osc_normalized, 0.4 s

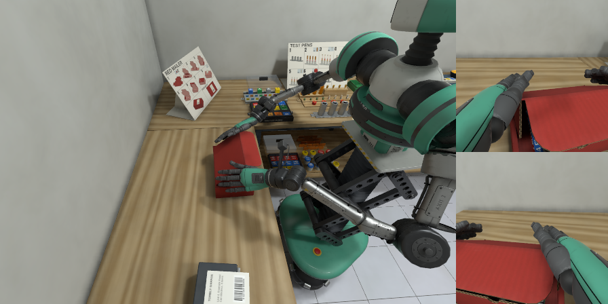R 513 -83 103, 12 68 -73, 99 -7 10, 29, tips 56 104 74, 27 143 97, 4 153 102, -17 145 97, -40 123 86. L 515 62 100, 11 -67 -73, -99 -8 -8, 30, tips 57 -103 74, 27 -143 97, 5 -153 102, -17 -146 97, -40 -123 85. Base. Camera 611 577 713, -5 -72 -69, -100 7 -1

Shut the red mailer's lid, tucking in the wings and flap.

[-0.024, -0.087, -0.042, -0.178, -0.090, 0.354, 0.39, 0.012, -0.006, 0.006, 0.000, 0.000, 0.000, 0.000, 0.000, 0.000, 0.000, 0.000, 0.000, 0.000, 0.000, 0.000, -0.028, 0.086, -0.039, 0.189, -0.094, -0.367, 0.38, 0.001, -0.006, 0.000, 0.000, 0.000, 0.000, 0.000, 0.000, 0.000, 0.000, 0.000, 0.000, 0.000, 0.000, 0.000, 0.000, 0.000, 0.000]
